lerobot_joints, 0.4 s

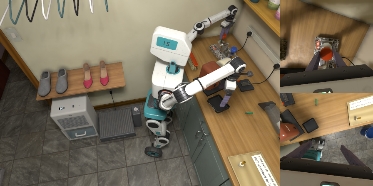R joints 163 23 -134 71 -30 110 -148, 387 -210 347, 0 0 -100, 0 -100 0, 128. L joints 127 51 -125 27 -75 107 -71, 462 628 160, 0 0 -100, 67 74 0, 50. Torso joints 389. Base. Camera 104 -977 1310, -17 57 -80, 97 23 -5
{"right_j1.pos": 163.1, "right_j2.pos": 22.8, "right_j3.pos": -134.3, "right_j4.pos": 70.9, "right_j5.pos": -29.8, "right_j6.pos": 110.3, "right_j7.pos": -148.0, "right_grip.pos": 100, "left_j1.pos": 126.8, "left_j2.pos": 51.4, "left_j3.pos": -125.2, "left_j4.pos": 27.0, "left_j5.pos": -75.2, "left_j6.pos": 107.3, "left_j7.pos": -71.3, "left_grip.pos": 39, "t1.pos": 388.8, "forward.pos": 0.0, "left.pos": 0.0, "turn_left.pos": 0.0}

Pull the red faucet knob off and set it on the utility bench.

{"right_j1.pos": 163.2, "right_j2.pos": 22.8, "right_j3.pos": -134.3, "right_j4.pos": 71.0, "right_j5.pos": -29.8, "right_j6.pos": 110.3, "right_j7.pos": -148.0, "right_grip.pos": 100, "left_j1.pos": 126.7, "left_j2.pos": 51.0, "left_j3.pos": -125.2, "left_j4.pos": 26.3, "left_j5.pos": -75.3, "left_j6.pos": 107.5, "left_j7.pos": -71.6, "left_grip.pos": 32, "t1.pos": 388.8, "forward.pos": 0.0, "left.pos": 0.0, "turn_left.pos": 0.0}
